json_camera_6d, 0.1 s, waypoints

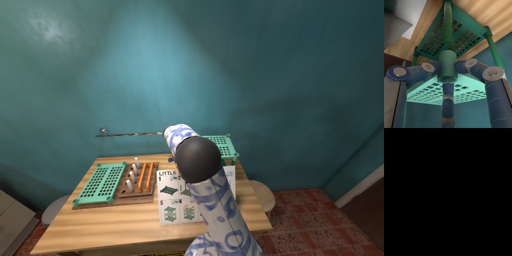R -7 168 757, 35 58 74, -21 -72 66, 24, tips 0 -20 145, 16 9 145, -18 11 146. Base. Camera 825, 0 -83 -56
{"arm": {"position": [-0.007, 0.168, 0.757], "rotation": [-0.916, 0.380, 0.131, -0.206, -0.724, 0.658], "gripper": 0.024, "thumb": [0.000, -0.020, 0.145], "index": [0.016, 0.009, 0.145], "middle": [-0.018, 0.011, 0.146]}, "base": [0.000, 0.000, 0.000]}

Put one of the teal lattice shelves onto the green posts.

{"arm": {"position": [-0.009, 0.172, 0.759], "rotation": [-0.913, 0.385, 0.134, -0.211, -0.728, 0.653], "gripper": 0.009, "thumb": [-0.001, 0.002, 0.133], "index": [-0.010, -0.009, 0.126], "middle": [0.016, -0.007, 0.119]}, "base": [0.000, 0.000, 0.000]}
